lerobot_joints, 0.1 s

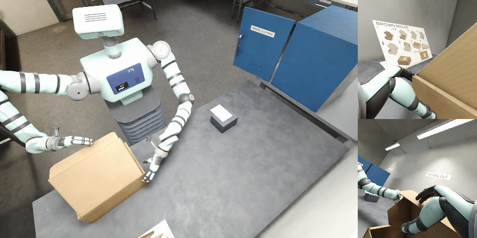R joints 11 132 -54 131 33 72 26, 302 -302 262, 23 72 -66, 61 42 67, 61, tips 13 3 105, 18 76 105, 3 77 105. L joints 52 11 -45 77 76 -53 53, 487 -155 99, -34 -67 -67, -89 45 0, 80, tips 12 7 104, 18 -86 105, 3 -86 105. Torso joints 295. Base. Camera 884 -138 925, -54 28 -79, 54 84 -7
{"right_j1.pos": 10.7, "right_j2.pos": 131.6, "right_j3.pos": -54.1, "right_j4.pos": 130.9, "right_j5.pos": 33.3, "right_j6.pos": 71.8, "right_j7.pos": 25.9, "right_grip.pos": 75, "right_thumb_x.pos": 12.8, "right_thumb_y.pos": 3.2, "right_thumb_z.pos": 104.9, "right_index_x.pos": 17.7, "right_index_y.pos": 75.6, "right_index_z.pos": 104.9, "right_middle_x.pos": 3.2, "right_middle_y.pos": 77.1, "right_middle_z.pos": 104.9, "left_j1.pos": 52.3, "left_j2.pos": 11.2, "left_j3.pos": -44.6, "left_j4.pos": 76.8, "left_j5.pos": 75.6, "left_j6.pos": -53.0, "left_j7.pos": 52.9, "left_grip.pos": 100, "left_thumb_x.pos": 12.3, "left_thumb_y.pos": 7.3, "left_thumb_z.pos": 104.2, "left_index_x.pos": 17.8, "left_index_y.pos": -85.7, "left_index_z.pos": 105.4, "left_middle_x.pos": 3.0, "left_middle_y.pos": -85.7, "left_middle_z.pos": 105.3, "t1.pos": 294.7, "forward.pos": 0.0, "left.pos": 0.0, "turn_left.pos": 0.0}

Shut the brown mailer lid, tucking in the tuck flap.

{"right_j1.pos": 9.8, "right_j2.pos": 129.3, "right_j3.pos": -54.9, "right_j4.pos": 130.6, "right_j5.pos": 32.5, "right_j6.pos": 70.9, "right_j7.pos": 24.3, "right_grip.pos": 74, "right_thumb_x.pos": 13.0, "right_thumb_y.pos": 3.0, "right_thumb_z.pos": 104.9, "right_index_x.pos": 17.6, "right_index_y.pos": 76.2, "right_index_z.pos": 105.5, "right_middle_x.pos": 3.9, "right_middle_y.pos": 75.8, "right_middle_z.pos": 105.0, "left_j1.pos": 52.3, "left_j2.pos": 11.2, "left_j3.pos": -44.6, "left_j4.pos": 76.7, "left_j5.pos": 75.7, "left_j6.pos": -53.0, "left_j7.pos": 52.9, "left_grip.pos": 99, "left_thumb_x.pos": 12.4, "left_thumb_y.pos": 7.4, "left_thumb_z.pos": 104.5, "left_index_x.pos": 17.7, "left_index_y.pos": -84.8, "left_index_z.pos": 105.5, "left_middle_x.pos": 3.1, "left_middle_y.pos": -85.3, "left_middle_z.pos": 105.2, "t1.pos": 294.7, "forward.pos": 0.0, "left.pos": -0.2, "turn_left.pos": 0.0}
